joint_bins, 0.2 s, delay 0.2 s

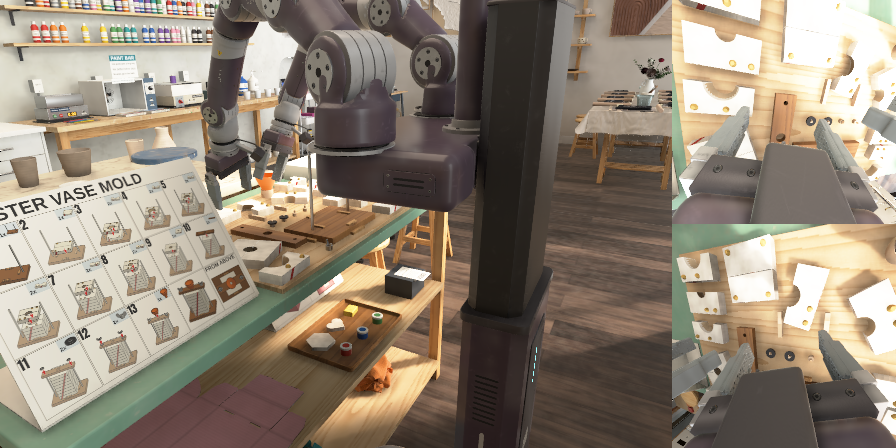R joints 11 50 21 75 42 33 -54, 561 -204 990, 20 33 -92, 17 -94 -30, 94. L joints -21 49 19 79 30 18 -9, 531 -27 987, 20 -24 -95, -5 -97 24, 94. Torso joints 860. Base. Camera -293 803 1307, 50 -80 -34, -85 -52 -3

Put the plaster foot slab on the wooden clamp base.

128 129 128 127 128 128 128 255 128 129 128 127 128 128 128 255 129 128 128 128
